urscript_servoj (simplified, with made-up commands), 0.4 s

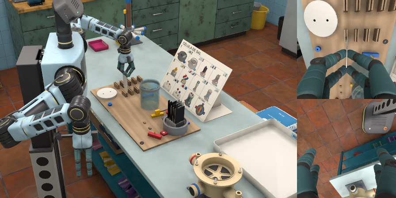R joints 109 146 -80 136 -86 116 79, 130 -489 319, 0 0 -100, 0 100 0, 112, tips 19 -66 131, 19 66 131, -19 66 131, -19 -66 131. L joints 80 102 -96 127 -98 76 49, 319 405 174, 0 0 -100, 92 39 0, 0, tips 18 6 130, 19 -5 131, -19 -4 130, -19 6 130. Torso joints 821. Base. Camera 248 -1570 1248, 8 84 -53, 100 -10 0
right: servoj([1.9007, 2.5527, -1.3906, 2.3772, -1.4989, 2.0214, 1.3867])
right: rq_move(0)
right: set_thumb([0.019, -0.066, 0.131])
right: set_index([0.019, 0.066, 0.131])
right: set_middle([-0.019, 0.066, 0.131])
right: set_ring([-0.019, -0.066, 0.131])
left: servoj([1.3946, 1.7729, -1.6751, 2.2156, -1.7118, 1.3265, 0.8623])
left: rq_move(255)
left: set_thumb([0.018, 0.006, 0.130])
left: set_index([0.019, -0.005, 0.131])
left: set_middle([-0.019, -0.004, 0.130])
left: set_ring([-0.019, 0.006, 0.130])
set_torso([0.821])
set_base([0.000, 0.000, 0.0000])

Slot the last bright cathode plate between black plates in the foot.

right: servoj([1.9010, 2.5547, -1.3935, 2.3777, -1.5012, 2.0192, 1.3851])
left: servoj([1.5036, 1.5677, -1.4801, 2.2269, -1.5552, 1.5940, 0.7273])
left: set_thumb([0.018, -0.014, 0.118])
left: set_index([0.019, 0.025, 0.109])
left: set_middle([-0.019, 0.025, 0.109])
left: set_ring([-0.019, -0.024, 0.109])
set_torso([0.822])
set_base([0.000, 0.000, 0.0002])
